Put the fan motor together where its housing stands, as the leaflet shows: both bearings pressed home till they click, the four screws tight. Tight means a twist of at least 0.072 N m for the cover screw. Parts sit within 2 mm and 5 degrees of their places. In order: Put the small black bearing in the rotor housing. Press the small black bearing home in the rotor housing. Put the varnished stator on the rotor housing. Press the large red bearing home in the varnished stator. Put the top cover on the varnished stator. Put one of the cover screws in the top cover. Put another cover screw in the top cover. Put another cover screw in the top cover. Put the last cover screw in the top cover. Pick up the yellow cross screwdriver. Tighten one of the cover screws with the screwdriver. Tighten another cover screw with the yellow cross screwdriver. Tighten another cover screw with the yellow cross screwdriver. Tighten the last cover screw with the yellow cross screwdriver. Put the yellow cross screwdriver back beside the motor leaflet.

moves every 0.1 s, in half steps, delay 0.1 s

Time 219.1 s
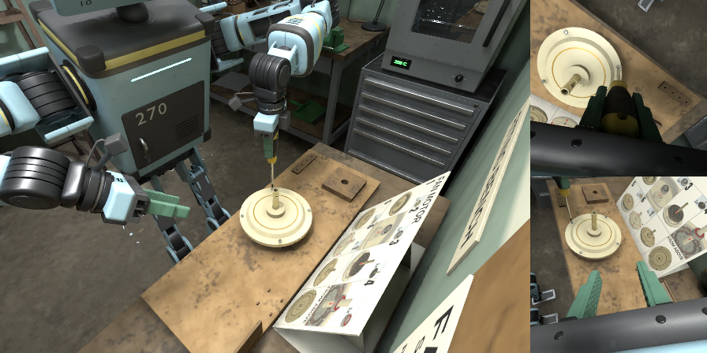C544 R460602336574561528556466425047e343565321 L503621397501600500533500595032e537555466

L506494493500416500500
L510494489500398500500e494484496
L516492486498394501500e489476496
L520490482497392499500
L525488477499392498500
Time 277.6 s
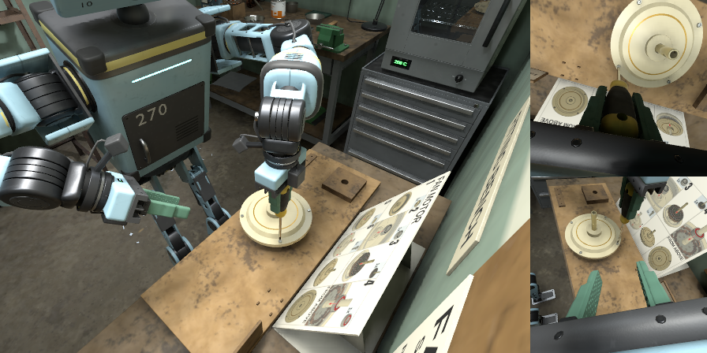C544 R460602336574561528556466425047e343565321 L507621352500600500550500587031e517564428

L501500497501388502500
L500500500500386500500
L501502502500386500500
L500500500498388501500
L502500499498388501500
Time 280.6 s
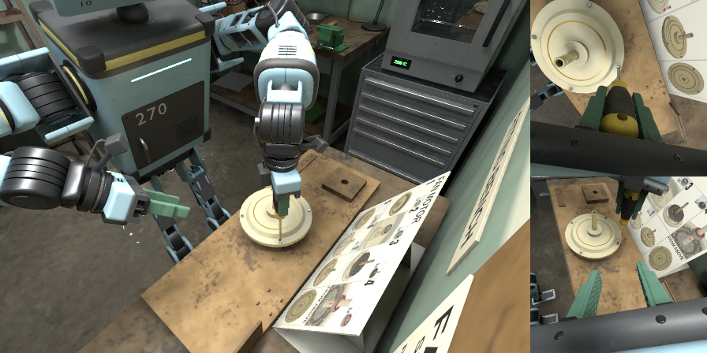C544 R460602336574561528556466425047e343565321 L507622351500600500509500400031e510552427

L500510500500618500500
L502510499500616500500
L502508499500616500500
L502508499500616500500
L502508499500616500500
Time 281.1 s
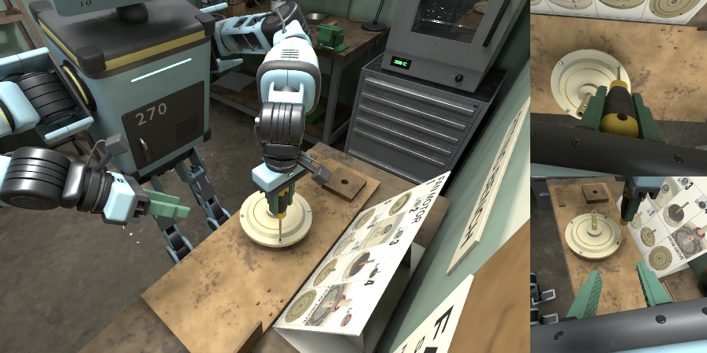C544 R460603336574561528556466425047e343565321 L507622351500600500417500444031e513557427

L502508499500616500500
L500508500500618500500
L500508500500616500500e507512501
L500508500500616500500e505510502
L500508500500616500500e507514501
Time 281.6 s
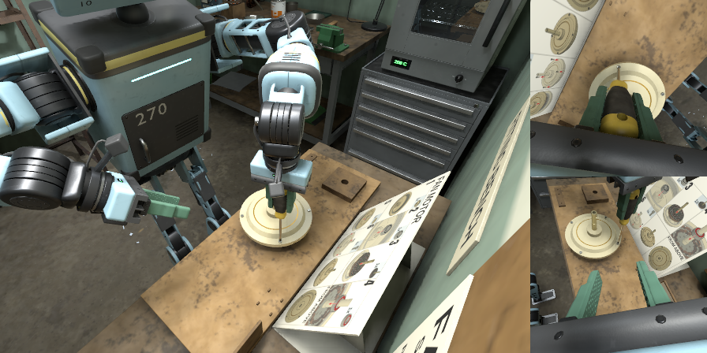C544 R460602336574561528556466425047e343565321 L507623351500600500411500546031e515561428

L500508500501618502500e505514502
L502508499501618502500
L499508498501616502500
L500508500500616500500
L498508501500616500500
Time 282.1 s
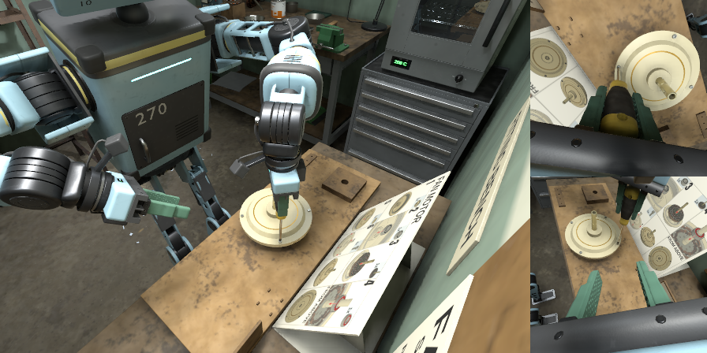C544 R460602336574561528556466425047e343565321 L507623351500600500497500600031e516563428

L500508500501616502500
L500506500501608502500
L500496500501562502500
L498486501500508500500
L498484501500450500500
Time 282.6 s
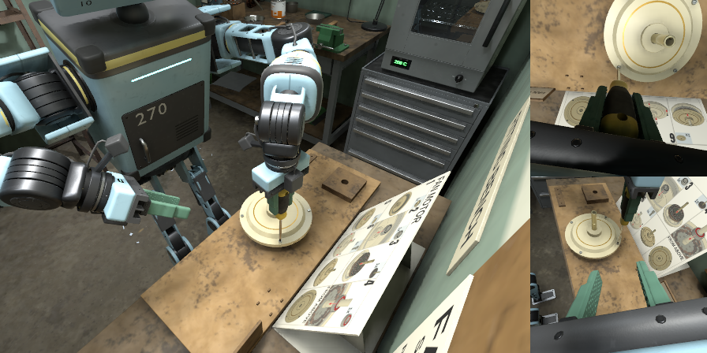C544 R460603336574561528556466425047e343565321 L507623352500600500577500564031e517566428

L500492500500408500500e496484500
L501500497500390500500e493484499
L501500497498388501500
L502498499498386501500
L501500502498388501500
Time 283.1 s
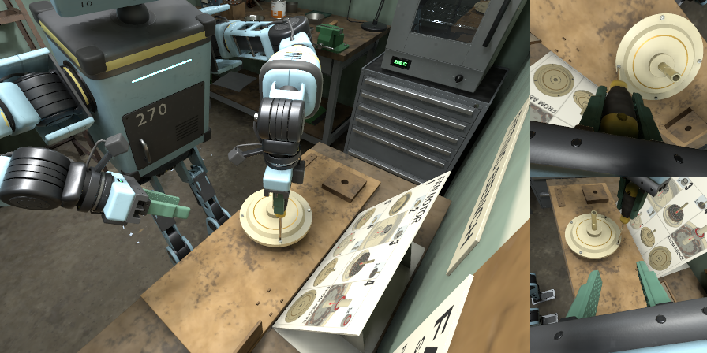C544 R460602336574561528556466425047e343565321 L507621351500600500510500599031e516562428

L500500500500388500500
L500500500501386502500
L502502499500386500500e493486499
L500500500500386500500
L500498500500386500500
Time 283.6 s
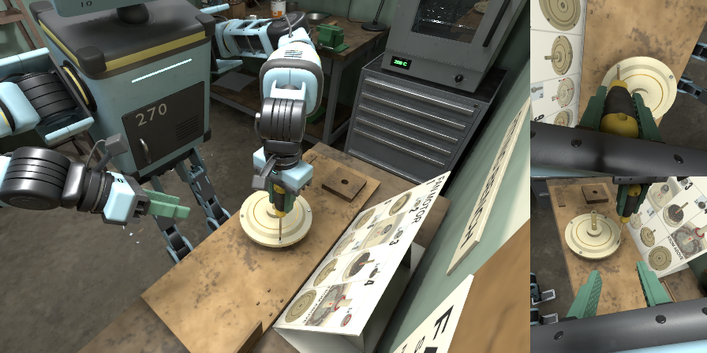C544 R460602336574561528556466425047e343565321 L507621351500600500419500558031e515560428

L500500500500388500500
L500500500500388500500
L500500500500386500500
L501500502500386500500e491480500
L501500502499386498500
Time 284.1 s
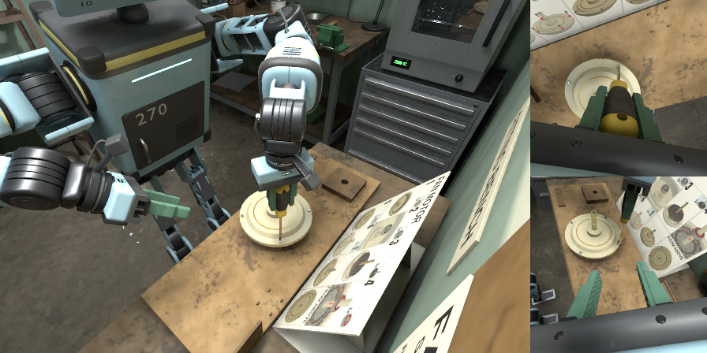C544 R460602336574561528556466425047e343565321 L507621351499600500409499458031e513557428

L500500500499388498500
L498500501500388500500
L498500501500386500500
L500500500500386500500
L499500498500386500500
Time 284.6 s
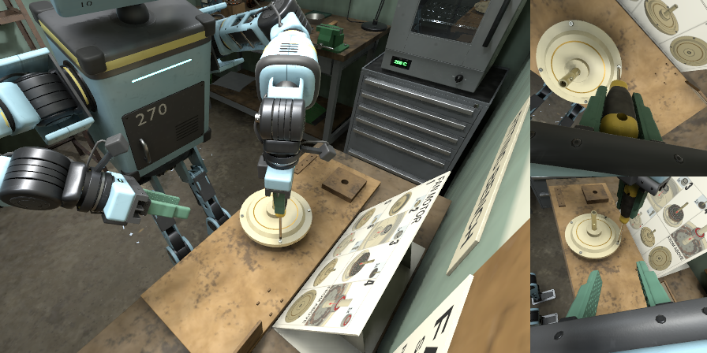C544 R460602336574561528556466425047e343565321 L507621351500600500492500400031e511552427

L500500500500394500500
L500500500500434500500
L500500500
L500502500500496500500
hold
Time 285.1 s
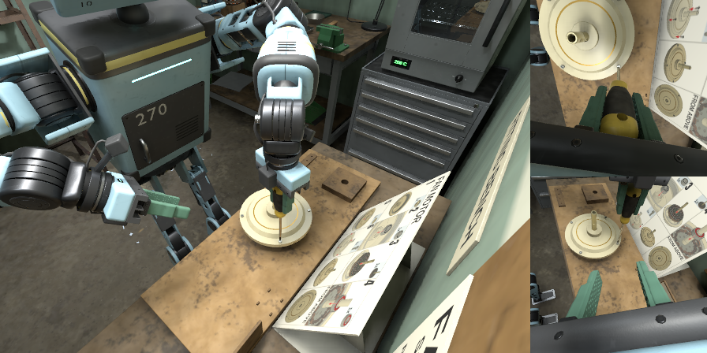C544 R460602336574561528556466425047e343565321 L507621351500600500560500420031e509550427

hold
L500510500e497500499
L500518500500508500500e499504498
L500514500500548500500e505508502
L501508502500590500500
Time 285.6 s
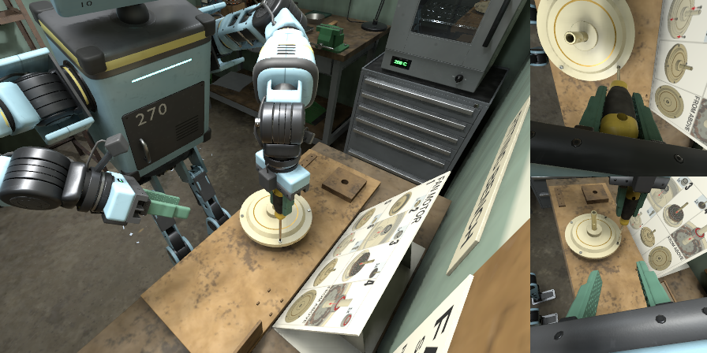C544 R460602336574561528556466425047e343565321 L507622351500600500558500419032e508550426

L500508500500612500500
L502508499501616502500
L502508499500616500500
L500508500500616500500
L500508500500618500500
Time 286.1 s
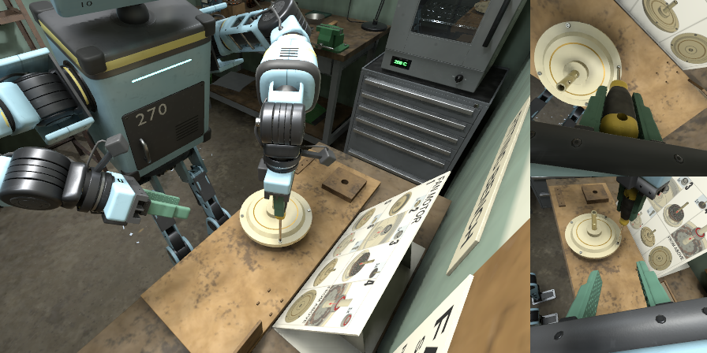C544 R460603336574561528556466425047e343565321 L507623351500600500468500405031e512554427

L502508499500616500500
L502508499500616500500
L502508499500616500500e507512501
L502508499500616500500e505512502
L502508499500616500500e507514501
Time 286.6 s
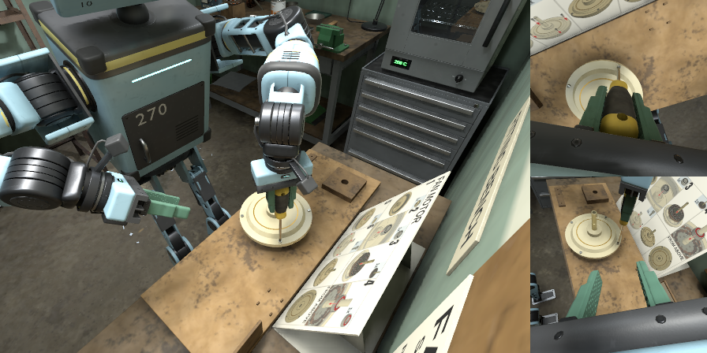C544 R460603336574561528556466425047e343565321 L507623351500600500401500484031e514558428

L501508497500616500500
L499508498500616500500
L500506500500616500500
L500506500500616500500
L500506500500616500500
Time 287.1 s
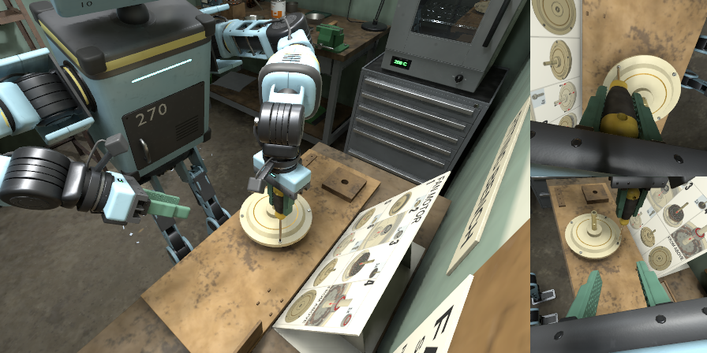C544 R460602336574561528556466425047e343565321 L507623351500600500438500579031e515562428

L500506500501616502500
L500506500501616502500
L500506500501616502500e503508501
L500506500500616500500
L498504501500608500500
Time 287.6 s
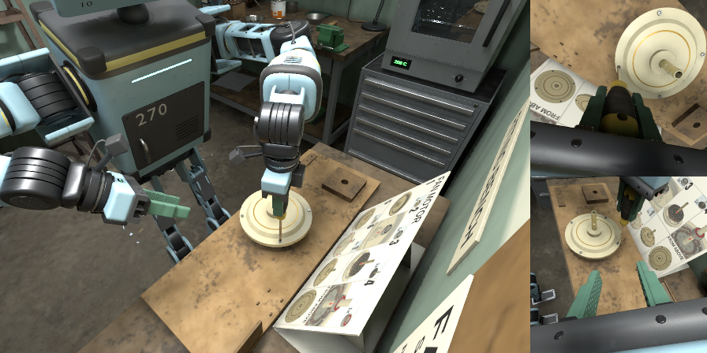C544 R460602336574561528556466425047e343565321 L507623351500600500539500592031e516565428

L500494500501562502500
L500486500501508502500
L500484500501450502500
L500492500500408500500
L499500498498390501500
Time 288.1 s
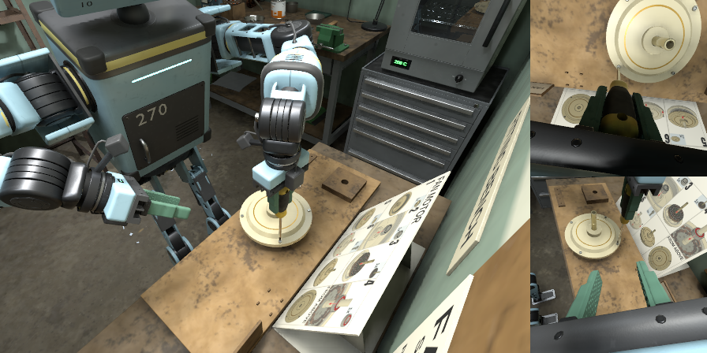C544 R460602336574561528556466425047e343565321 L507621352500600500566500575031e517564428

L499500498498388501500e496486502
L502500499500388500500
L502498499500388500500
L500502500500386500500
L500500500500386500500
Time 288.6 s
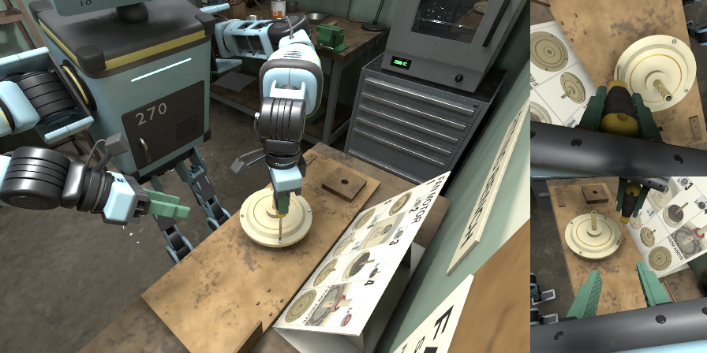C544 R460603336574561528556466425047e343565321 L507621351500600500469500595031e515562428

L501500502500388500500
L500500500498388501500e496482500
L500500500498386501500
L500500500500386500500
L500498500500386500500
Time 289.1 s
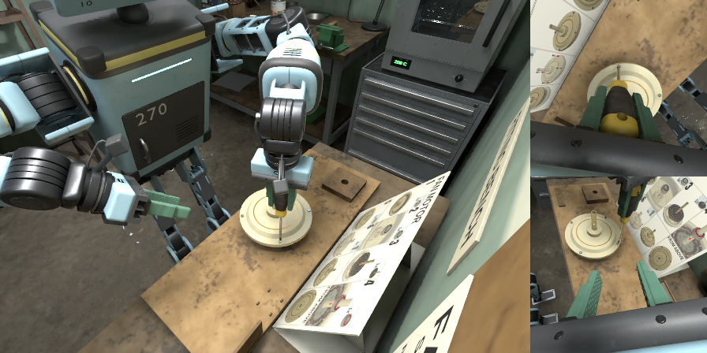C544 R460603336574561528556466425047e343565321 L507621351500600499402500520031e514558428

L501500502500388500500
L501500502500386500500
L500500500500386500500
L500500500500386500500e488482497
L500500500500388500500
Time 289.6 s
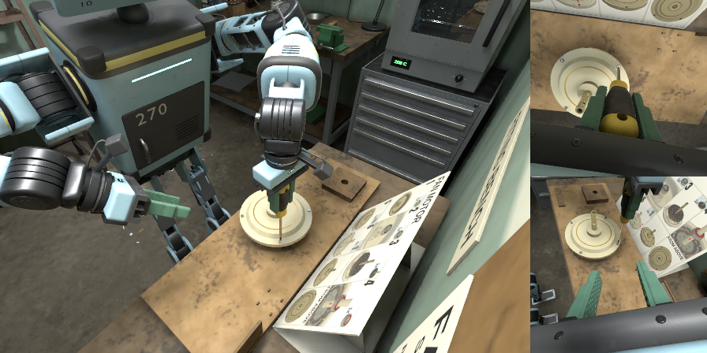C544 R460602336574561528556466425047e343565321 L507621351500600500435500424031e513555428

L500498500500386500500
L498500501500386500500
L500500500500388500500
L500502500500396500500
L500500500500434500500
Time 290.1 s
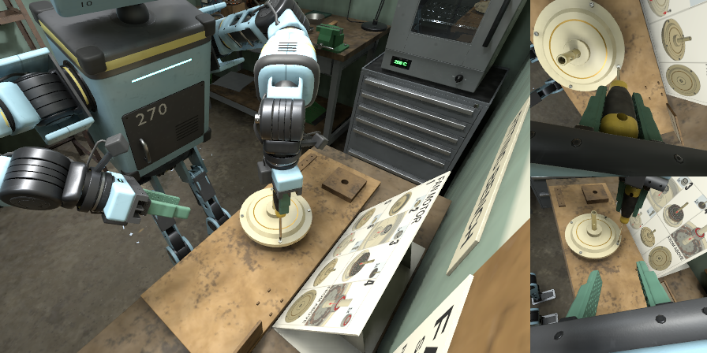C544 R460602336574561528556466425047e343565321 L507621351500600500534500406031e509551427

hold
L500500500500496500500
hold
hold
L500512500e496498500
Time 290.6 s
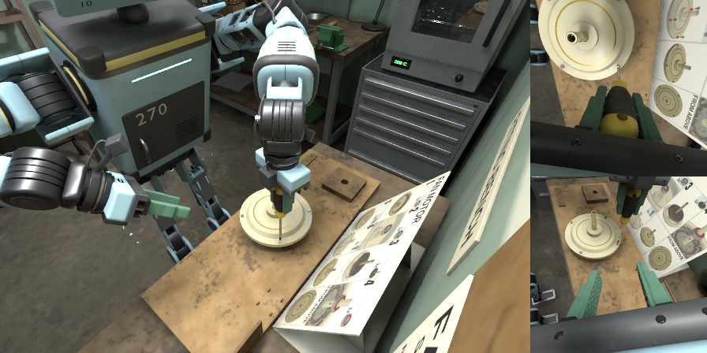C544 R460602336574561528556466425047e343565321 L507621351500600500560500420031e508550427

L498522501500508500500
L498516501500546500500
L500510500500590500500
L503510501501612502500
L502510499501616502500
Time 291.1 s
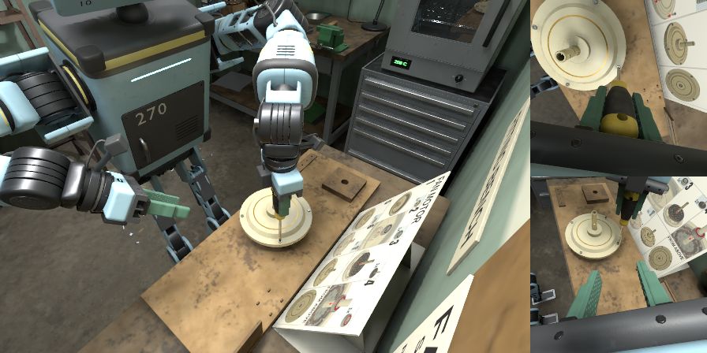C544 R460603336574561528556466425047e343565321 L507623351500600500520500402032e509551427

L500510500500616500500
L500508500500616500500
L502508499500616500500
L502508499500616500500
L502508499500616500500
